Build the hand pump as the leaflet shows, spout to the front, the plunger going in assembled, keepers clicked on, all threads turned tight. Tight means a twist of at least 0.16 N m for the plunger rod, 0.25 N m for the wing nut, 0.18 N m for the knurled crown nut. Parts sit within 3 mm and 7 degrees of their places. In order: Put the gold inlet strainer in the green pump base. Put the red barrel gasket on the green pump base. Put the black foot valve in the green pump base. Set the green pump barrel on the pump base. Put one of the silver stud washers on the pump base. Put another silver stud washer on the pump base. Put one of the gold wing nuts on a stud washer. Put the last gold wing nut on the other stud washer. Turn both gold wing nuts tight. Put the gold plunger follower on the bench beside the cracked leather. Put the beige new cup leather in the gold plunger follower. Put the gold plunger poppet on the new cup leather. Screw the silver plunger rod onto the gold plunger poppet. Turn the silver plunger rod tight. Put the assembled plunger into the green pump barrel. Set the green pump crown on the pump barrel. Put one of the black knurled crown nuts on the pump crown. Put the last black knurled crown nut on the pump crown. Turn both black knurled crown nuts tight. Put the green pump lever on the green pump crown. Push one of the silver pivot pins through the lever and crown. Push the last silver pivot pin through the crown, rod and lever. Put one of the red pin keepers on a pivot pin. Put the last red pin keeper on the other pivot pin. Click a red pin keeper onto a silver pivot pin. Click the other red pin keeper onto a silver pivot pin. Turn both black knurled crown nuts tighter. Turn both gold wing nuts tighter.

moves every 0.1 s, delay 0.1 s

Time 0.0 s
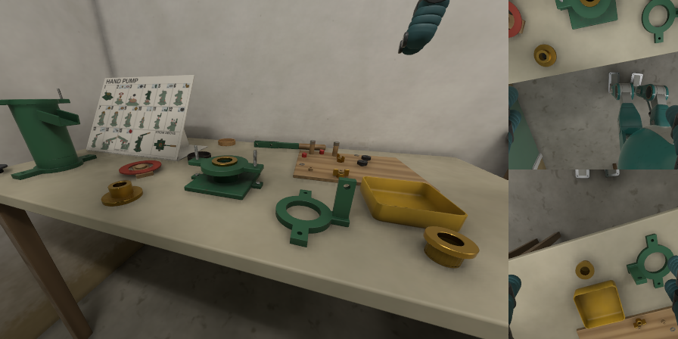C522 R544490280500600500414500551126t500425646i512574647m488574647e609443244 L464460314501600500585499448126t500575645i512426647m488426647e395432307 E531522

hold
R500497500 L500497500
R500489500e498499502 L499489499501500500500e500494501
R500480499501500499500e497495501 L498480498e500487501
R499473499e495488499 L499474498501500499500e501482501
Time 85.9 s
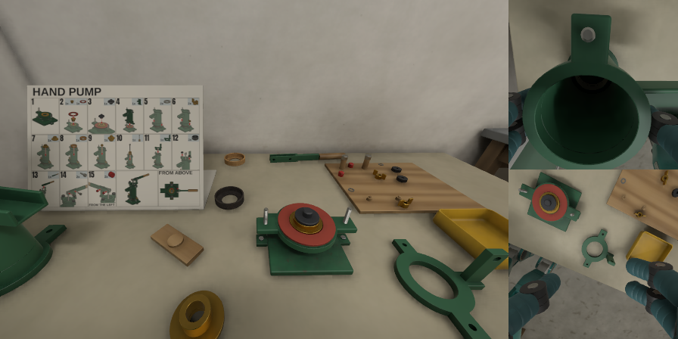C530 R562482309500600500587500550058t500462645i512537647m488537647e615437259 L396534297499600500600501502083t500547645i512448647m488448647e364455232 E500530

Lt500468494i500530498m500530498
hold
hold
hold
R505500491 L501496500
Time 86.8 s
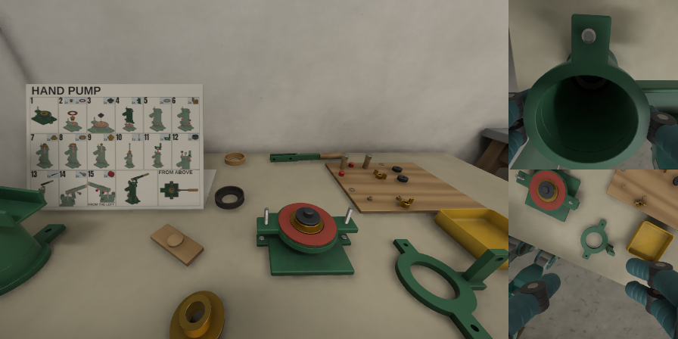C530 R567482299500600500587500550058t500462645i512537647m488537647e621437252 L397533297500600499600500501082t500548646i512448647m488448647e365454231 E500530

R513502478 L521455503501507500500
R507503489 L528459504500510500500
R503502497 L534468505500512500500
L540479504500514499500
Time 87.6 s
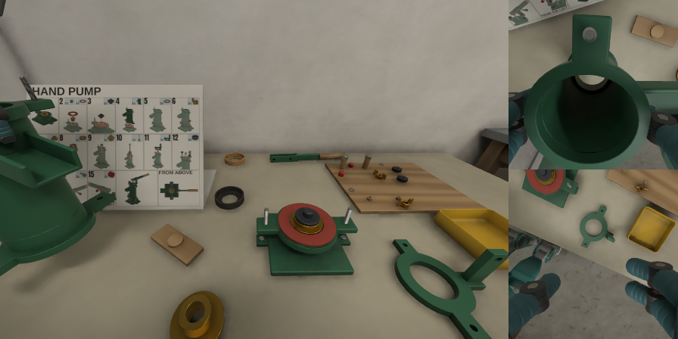C530 R571482292500600500587500550058t500462645i512537647m488537647e626437243 L425514300500600501594501467082t500548646i512449647m488448647e370453245 E500530

L544485505500515499500e521500530
L543485505501515499500e523499529
L544485504501515500500e525499529
L544485504501515500500e528498529
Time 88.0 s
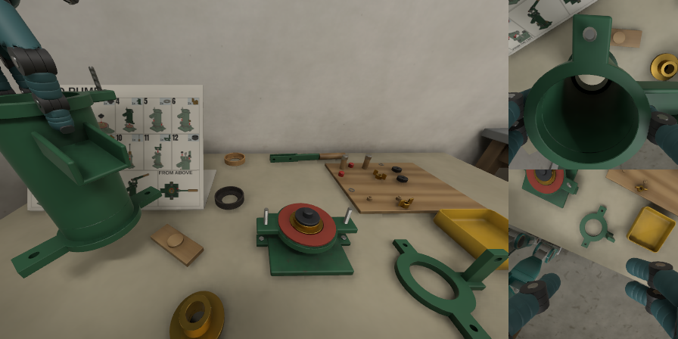C530 R571482292500600500587500550058t500462645i512537647m488537647e626437243 L447511302499600501582501443082t500548646i512449647m488448647e382455262 E500530

L544484504500515499500e530497527
L543485504500515500500e531497525
L544484504501515500500e534495523
L544484504501515500500e535495522
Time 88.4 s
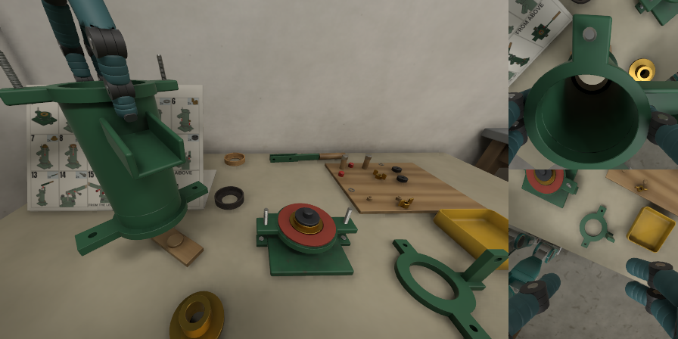C530 R571482292500600500587500550058t500462645i512537647m488537647e626437243 L463508304500600501569501428082t500548646i512449647m488449647e392455271 E500530

L544484504500515499500e536495520
L543485504500515499500e536495518
L543484504501515500500e538493515
L543484504501515500500e539493512
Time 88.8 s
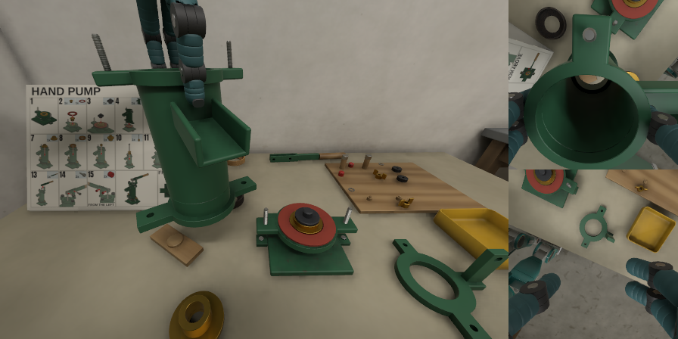C530 R571482292500600500587500550058t500462645i512537647m488537647e626437243 L482505306500600502550501414082t500548646i512449647m488449647e409454281 E500530

L544483504501515500500e540492510
L544484503501515500500e541492508
L543486503501515500500e541493506
L543486504501515499500e541493503
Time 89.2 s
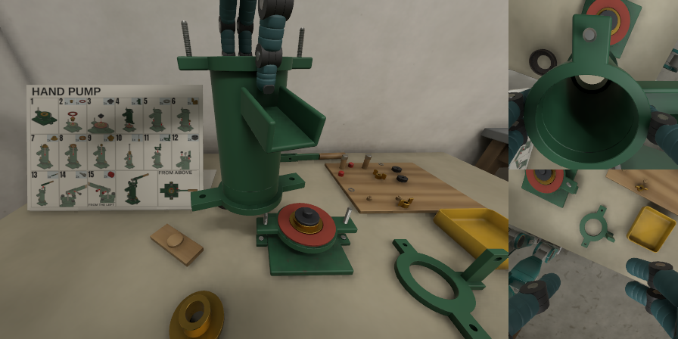C530 R571482292500600500587500550058t500462645i512537647m488537647e626437243 L504502308500600502526502404082t500548646i512449647m488449647e431452287 E500530

L542488504501515499500e541495501
L537493502501513500500e537497499
L531498502501511500500e531499498
L522501501500508500500e522501498
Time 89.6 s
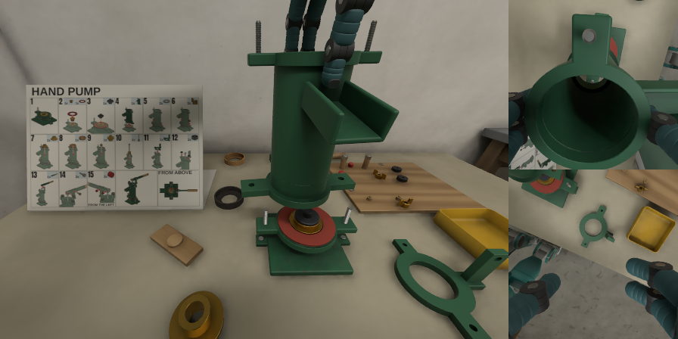C530 R571482292500600500587500550058t500462645i512537647m488537647e626437243 L519502310500600503508503400082t500548646i512449647m488449647e445452287 E500530

L513502501500505500500e513502498
L505501500e505501499
L501498499e500499499
L500496499e499498499
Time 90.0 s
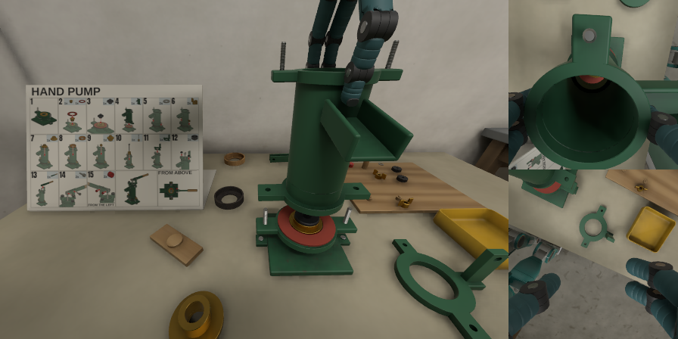C530 R571482292500600500587500550058t500462645i512537647m488537647e626437243 L524506311500600503502503400082t500548646i512449647m488449647e452455287 E500530

Le499496499
L500491499e499495499
Le499496499
Le499496499
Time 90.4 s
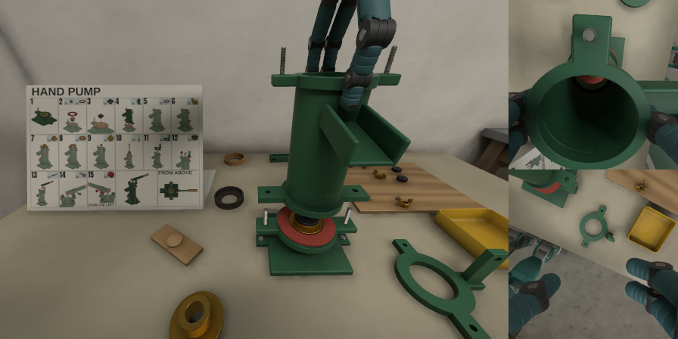C530 R571483292500600500587500550058t500462645i512537647m488537647e626437243 L524507311500600503502503400082t500548646i512449647m488449647e452455287 E500530

Le499496499
R500499498 L499491498e499495499
R500499497 L500490498e499495499
L500490498e499495499
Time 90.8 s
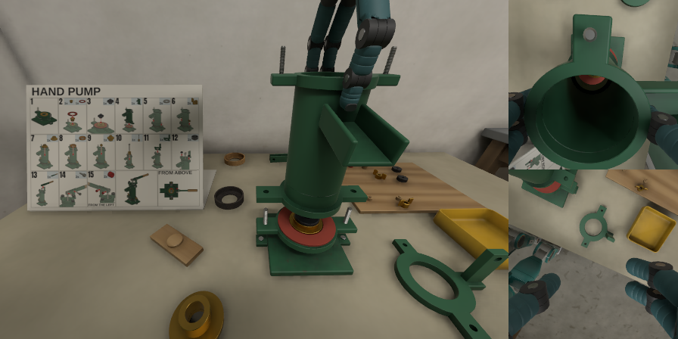C530 R572482291500600500587500550058t500462645i512537647m488537647e626437243 L524507311500600503502503400082t500548646i512449647m488449647e452455287 E500530

L500491498e499496499
Le499496499
Le500496499
Le500496499
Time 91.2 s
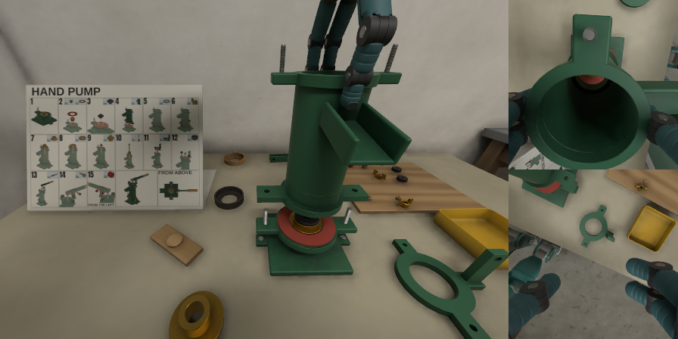C530 R572482291500600500587500550058t500462645i512537647m488537647e626437242 L524506310500600503502503400082t500548646i512449647m488449647e452455287 E500530

Le500495499
hold
L500493498
L500495498
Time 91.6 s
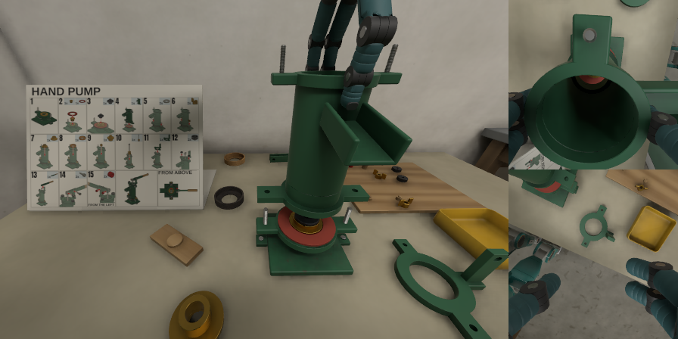C530 R572482291500600500587500550058t500462645i512537647m488537647e626437242 L524506310500600503502503400082t500548646i512449647m488449647e452455287 E500530

L500498498499500500500
L500499497
L500499497499500500500
L500497498
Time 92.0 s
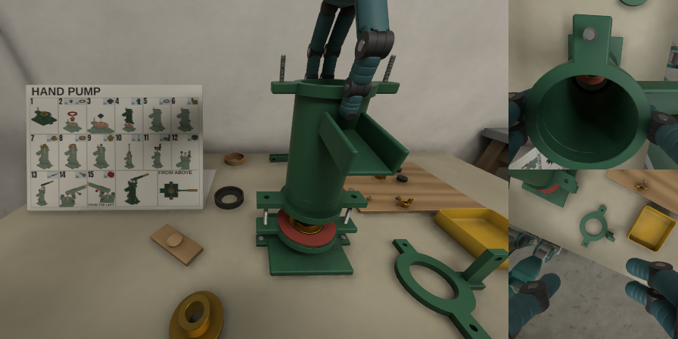C530 R572482291500600500587500550058t500462645i512537647m488537647e626437242 L524509310500600502502502400082t500548646i512449647m488449647e452456287 E500530

L500495499
L500494499
hold
hold
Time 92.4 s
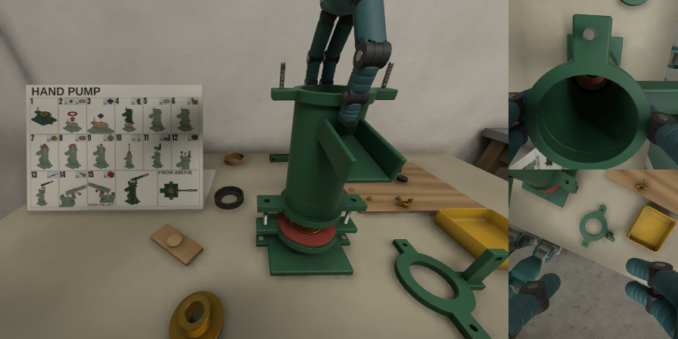C530 R572482291500600500587500550058t500462645i512537647m488537647e626437242 L524511310500600502502502400082t500548646i512449647m488449647e452457287 E500530

L500491498
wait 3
L500493499
L500496499499500500500
L499498499
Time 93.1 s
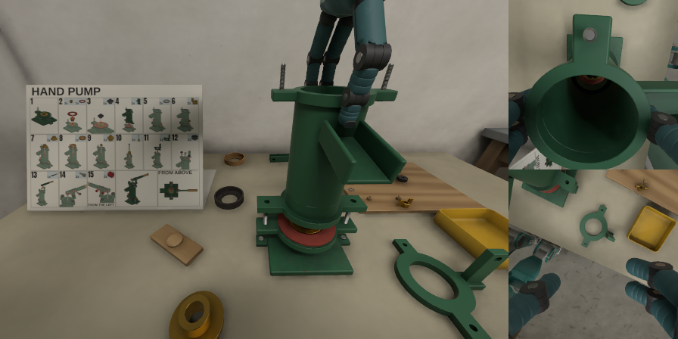C530 R572482291500600500587500550058t500462645i512537647m488537647e626437242 L524512310500600501502501400082t500548646i512449647m488449647e452458287 E500530

L499497498
L499497499
L500497499
L500497499
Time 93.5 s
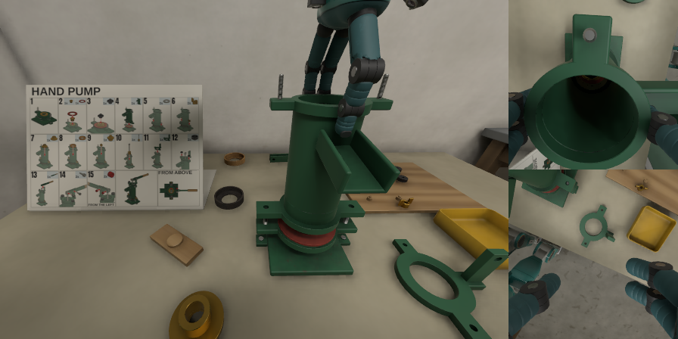C530 R572482291500600500587500550058t500462645i512537647m488537647e626437242 L524514310500600501502501400082t500548646i512449647m488449647e452459287 E500530

L501496498
L500497499
L500497499
L500497499
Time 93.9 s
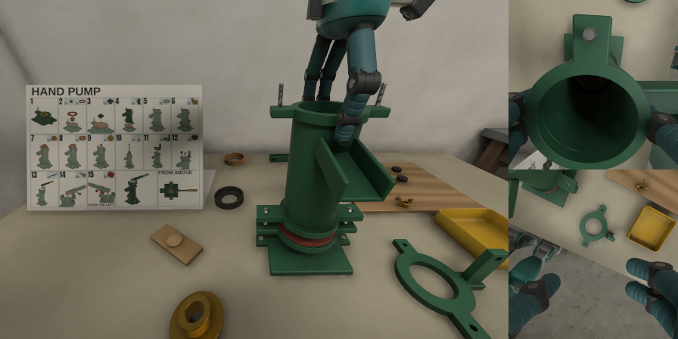C530 R572482291500600500587500550058t500462645i512537647m488537647e626437242 L524516310500600501502501400082t500548646i512449647m488449647e452460288 E500530

L500497498
L500497498
L500497499
L500497499
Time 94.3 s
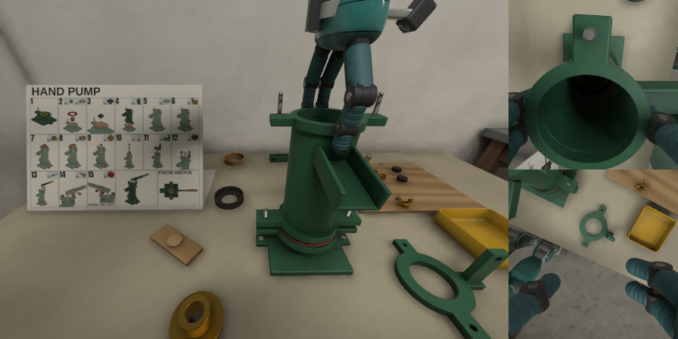C530 R572482291500600500587500550058t500462645i512537647m488537647e626437242 L524519310500600501502501400082t500548646i512449647m488449647e452462288 E500530

L500497499
L500497499
L500499499
L500492499
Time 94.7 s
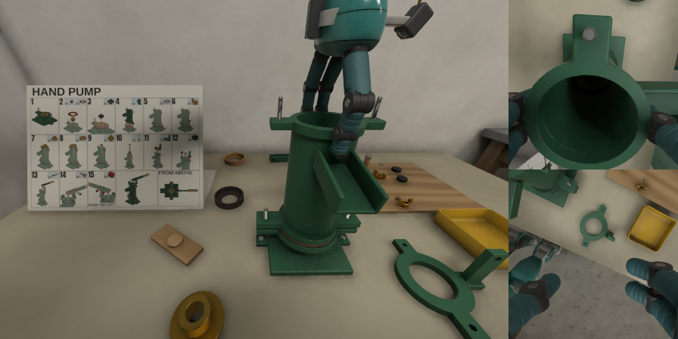C530 R572482291500600500587500550058t500462645i512537647m488537647e626437243 L524520310500600501502501400082t500548646i512449647m488449647e452463288 E500530

hold
hold
hold
hold
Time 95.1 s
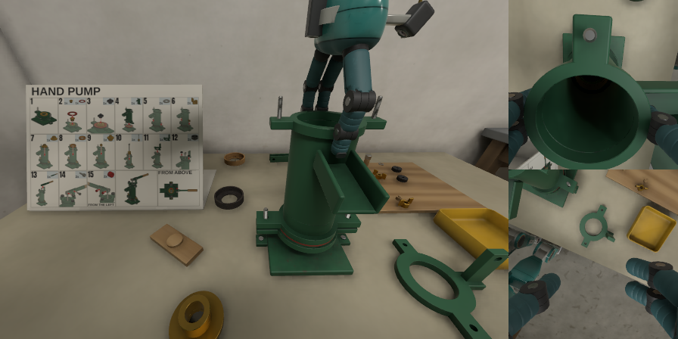C530 R572482291500600500587500550058t500462645i512537647m488537647e626437243 L524520310500600501502501400082t500548646i512449647m488449647e452462288 E500530

hold
L500492499
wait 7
Lt500468495i500527498m500527498
L500500499t500484499i500513500m500513500
Lt500501500i500500501m500500501
L499500499t500502500i500498500m500498500
Lt500503500i500498500m500498500
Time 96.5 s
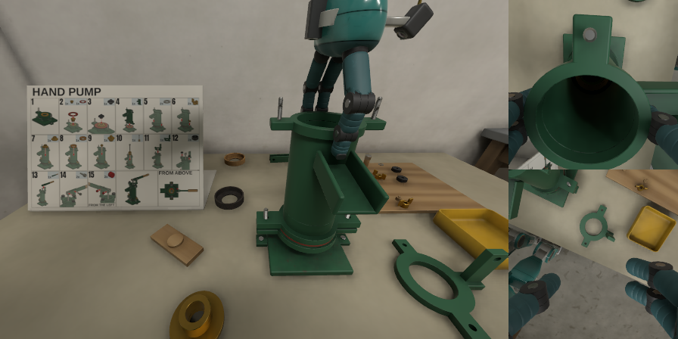C530 R572483291500600500587500550058t500462645i512537647m488537647e626437243 L525520310501600501502501400085t500550646i512447647m488447647e452463288 E500530

Lt500503500i500497500m500497500
Lt500511500i500491500m500492500
Lt500515500i500486500m500486500
Li500490499m500490499
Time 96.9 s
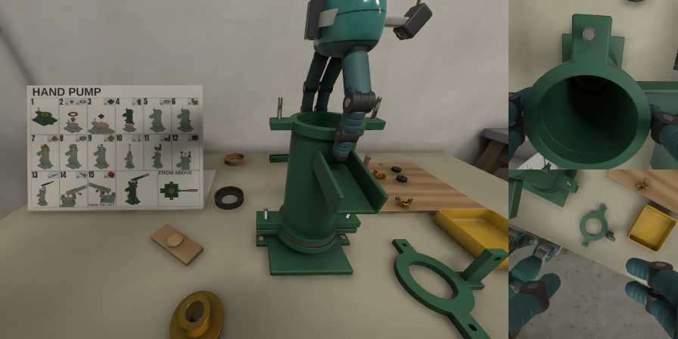C530 R572483291500600500587500550058t500462645i512537647m488537647e626437243 L524520310500600500502500400093t500554646i512443647m488443647e452463288 E500530

Li500497499m500496499
hold
Li500501500
hold
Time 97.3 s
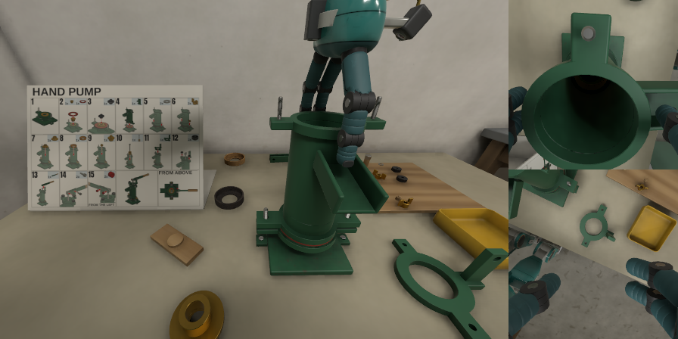C530 R572483291500600500587500550058t500462645i512537647m488537647e626437243 L524520310500600500502500400114t500566646i512435647m488435647e452463288 E500530

hold
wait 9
L501500501
hold
hold
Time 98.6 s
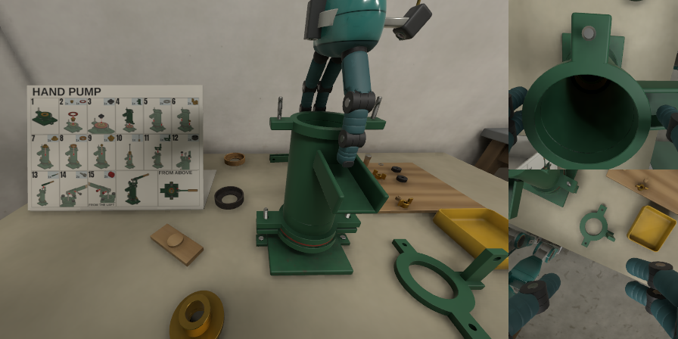C530 R572482291500600500587500550058t500462645i512537647m488537647e626437243 L524520310500600501502501400114t500567646i512435647m488435647e452463288 E500530

hold
Rt500497501i500503501m500503501
Rt500488503i500512502m500512502
Rt500476503i500520502m500525502
Rt500471501i500530500m500528501
Rt500475498m500526498
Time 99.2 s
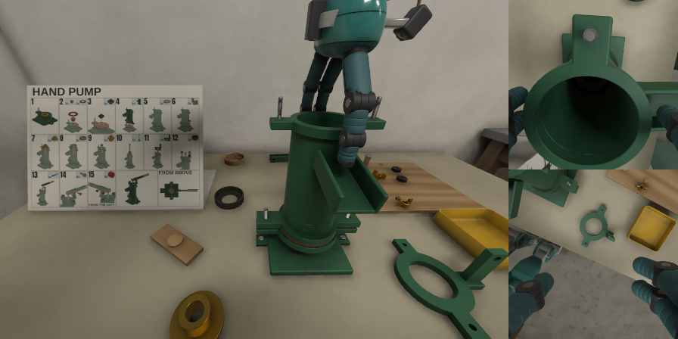C530 R572482291500600500587500550079t500451648i512547649m488548649e626437243 L525520310500600501502501400114t500567646i512435647m488435647e452463288 E500530

Ri500518497m500516497
Rt500493497
hold
hold
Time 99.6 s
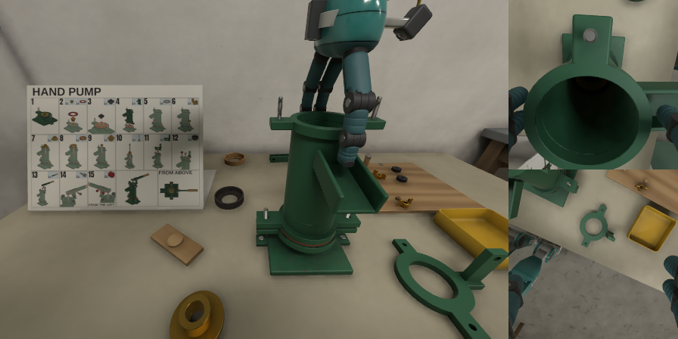C530 R572482291500600500587500550126t500426646i512573647m488573647e626437243 L525520310500600501502501400114t500567646i512435647m488435647e452463288 E500530

Ri500501500 L500492500
Rt500499500 L500481500
L494469499
L484460498
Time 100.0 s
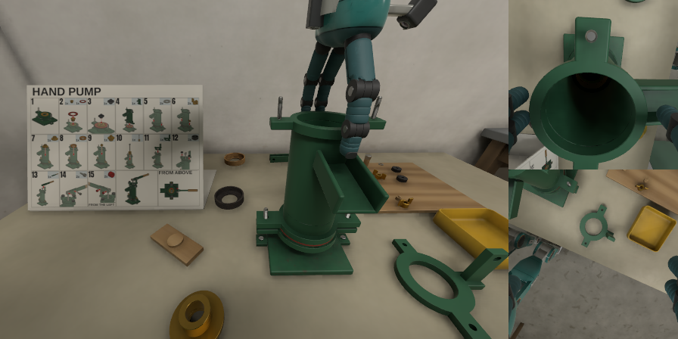C530 R572482291500600500587500550126t500425645i512574646m488574646e626437243 L525516310500600501502501400114t500567646i512435647m488435647e452461288 E500530

L470461496
L455470494
L445479493
L440484493
